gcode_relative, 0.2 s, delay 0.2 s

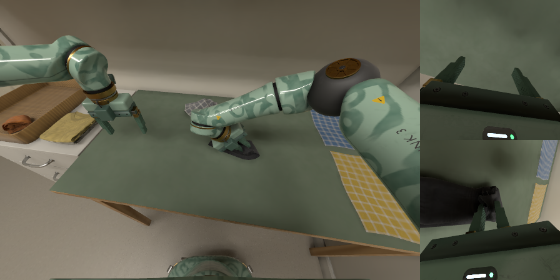R 515 -128 831, 11 -70 -71, 12 -70 71, 20. L 516 273 920, -1 -1 -100, 3 -100 1, 100. Base. Head 0 50. Camera 194 0 1253, 64 0 -77, 0 -100 0

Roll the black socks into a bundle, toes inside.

T1 G91 G1 X-0.6 Y2.6 Z4.3 A0.0 B0.0 C0.0 S24.5
